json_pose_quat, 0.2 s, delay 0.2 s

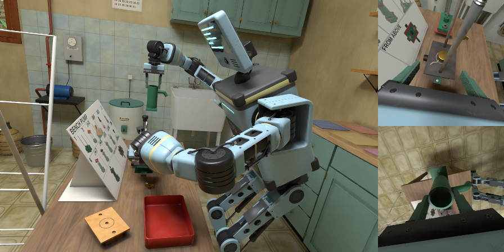R 501 -354 321, 0 0 -100, -100 0 0, 58. L 524 42 75, 0 -75 -66, -100 0 0, 100. Base. Camera 512 928 537, -18 -93 -32, -98 15 11
{"right": {"position": [0.501, -0.354, 0.321], "rotation": [0.001, -0.706, 0.708, -0.001], "gripper": 0.058}, "left": {"position": [0.524, 0.042, 0.075], "rotation": [0.291, 0.644, -0.646, 0.289], "gripper": 0.100}, "base": [0.000, 0.000, 0.000]}

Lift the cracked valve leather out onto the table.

{"right": {"position": [0.500, -0.354, 0.325], "rotation": [0.001, -0.706, 0.708, 0.000], "gripper": 0.048}, "left": {"position": [0.522, 0.017, 0.054], "gripper": 0.099}}
